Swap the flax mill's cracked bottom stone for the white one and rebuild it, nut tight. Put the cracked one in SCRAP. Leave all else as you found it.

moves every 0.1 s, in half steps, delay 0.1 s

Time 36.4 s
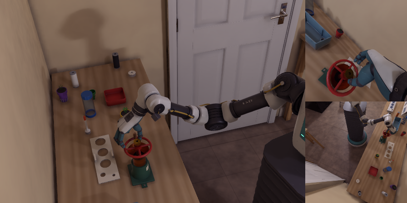C540 R462763501500600500410500457058t514507624i524579625m506580625r490540566l478539559e552754523

R489496472t501509500
R501496466t503506500
R512496464t506504500
R524498468t508500500
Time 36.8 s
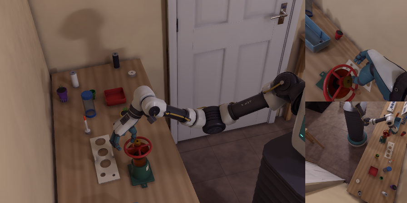C540 R459762496500600500410500457043t509522623i524579625m506580625r490540566l478539559e549753516

R534500478t508495501
R534498495t506491501
R529498512t503489501
R516498525t500491500
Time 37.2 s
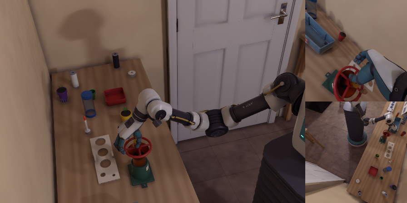C540 R464762493500600500410500457046t519519624i524579625m506580625r490540566l478539559e552755516

R506498532t498493500
R514496531t495497500
R530494527t494502500
R529494514t495504500
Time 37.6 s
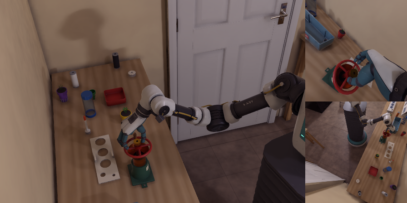C540 R468762500500600500410500457055t517510624i524579625m506580625r490540566l478539559e555756527

R519494504t498504500
hold
hold
hold
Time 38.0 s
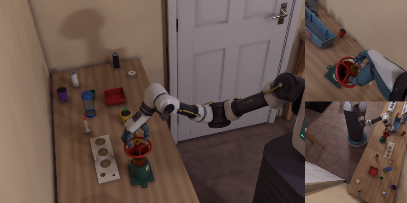C540 R470762501500600500410500457051t515513624i524579625m506580625r490540566l478539559e556757529

R501498498t500505500i500495500m501496500
R501498498
R501498498i500495500m500496500
Rt500504500i500495500m500496500
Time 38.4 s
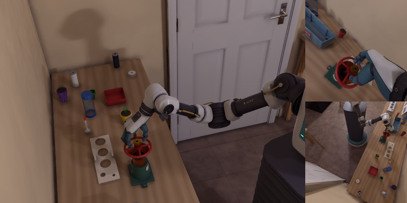C540 R470763501500600500410500457043t515518624i524575625m507576625r490540566l478539559e556757529

Rt500504500i500496500m500496500
Rt500504500i500496500m500496500
Rt500504500i500496500m500496500
Rt500504500i500496500m500496500
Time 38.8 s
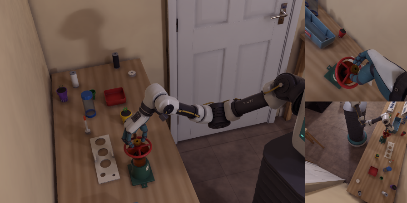C540 R470763500500600500410500457034t515522624i524570625m506571625r490540566l478539559e556757529

Rt500504500i500496500m500496500
Rt500504500i500496500m500496500
Rt500504500i500496500m500496500
Rt500499500i500496500m500496500
